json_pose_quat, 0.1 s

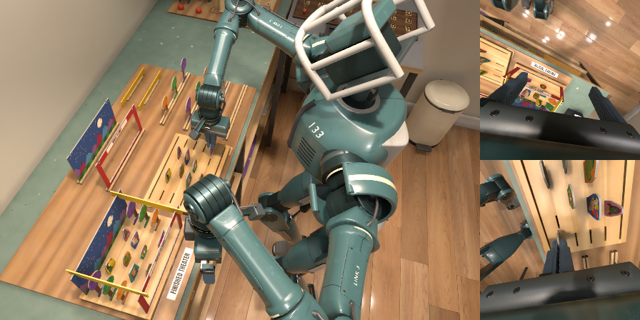R 382 -124 99, 0 0 -100, 97 -25 0, 2. L 350 327 327, 0 0 -100, 0 100 0, 110. Base. Camera 314 617 1046, -2 -58 -81, -100 -1 4
{"right": {"position": [0.382, -0.124, 0.099], "rotation": [0.000, -0.792, -0.611, 0.000], "gripper": 0.002}, "left": {"position": [0.350, 0.327, 0.327], "rotation": [0.000, 0.001, -1.000, 0.000], "gripper": 0.110}, "base": [0.000, 0.000, 0.000]}

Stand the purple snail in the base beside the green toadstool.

{"right": {"position": [0.391, -0.102, 0.093], "rotation": [0.001, -0.792, -0.611, -0.003], "gripper": 0.000}, "left": {"position": [0.350, 0.327, 0.328]}}
